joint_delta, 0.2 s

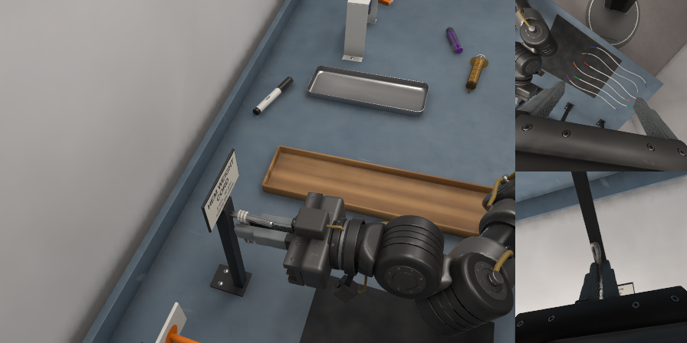R joints 3 25 -37 127 68 -38 -13, 528 -347 1054, 93 -34 -14, 34 94 0, 6. L joints 130 -5 -87 115 -69 35 -142, 313 -48 1251, 0 0 -100, 0 100 0, 110. Torso joints 847. Camera 470 -19 1563, 6 -64 -77, -100 0 -9

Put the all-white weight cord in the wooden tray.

R475505494530500510491498 L500500501501500500501500
